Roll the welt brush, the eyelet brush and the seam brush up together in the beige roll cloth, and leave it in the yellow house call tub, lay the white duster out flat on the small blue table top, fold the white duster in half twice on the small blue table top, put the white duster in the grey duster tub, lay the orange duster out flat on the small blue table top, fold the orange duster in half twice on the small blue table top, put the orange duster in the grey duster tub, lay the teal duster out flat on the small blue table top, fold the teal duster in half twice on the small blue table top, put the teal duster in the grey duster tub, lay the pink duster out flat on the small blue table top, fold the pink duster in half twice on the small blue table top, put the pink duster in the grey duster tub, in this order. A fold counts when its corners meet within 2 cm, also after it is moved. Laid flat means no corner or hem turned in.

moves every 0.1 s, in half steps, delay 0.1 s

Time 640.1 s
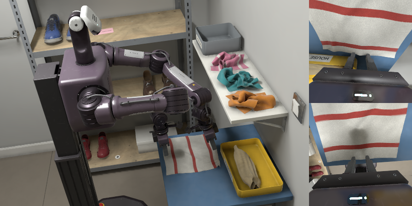C534 R488794575507600501512500401030e503681519 L546794580525597504488499599034e487702634

R498522502 L498516498
R496512502 L498510500498500500500
hold
hold
R498498500 L496498500500500500497
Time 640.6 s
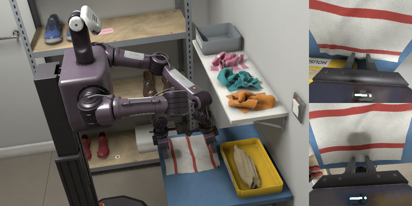C534 R488798575507600501512500401030e503683520 L546797580524597503488500599034e487704633

hold
R500500500
R500502500 L498500502502502500500
R498502500 L498502502
R498502500 L498500500500500500500
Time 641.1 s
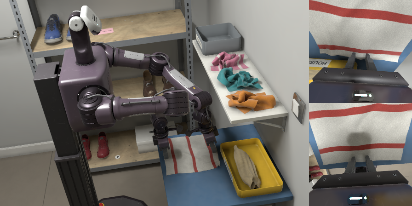C534 R488798575507600501512500401030e503683519 L546798580524597503489499599031e487704632

L498500500
R498502500498500500494 L498502502500500500494
hold
R498504500 L498502502
hold
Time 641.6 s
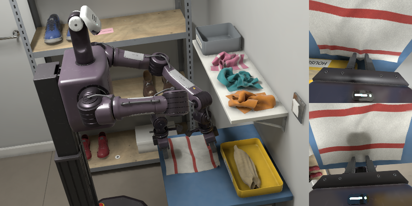C534 R488798575507600500512500401030e503683520 L546798580524597503489500599025e487704632

R498502500
L498504502
R498502500500500500494 L498504502500500500493
L498502502
hold
